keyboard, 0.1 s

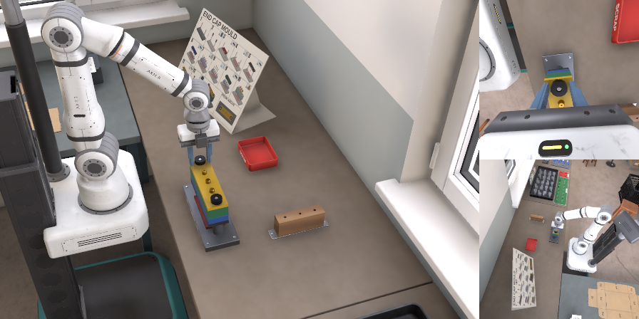R -119 1124 1323, 0 100 0, 96 0 28, 41. Base. Camera 2015, 0 65 76, 100 0 0

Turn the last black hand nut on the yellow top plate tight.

> q12
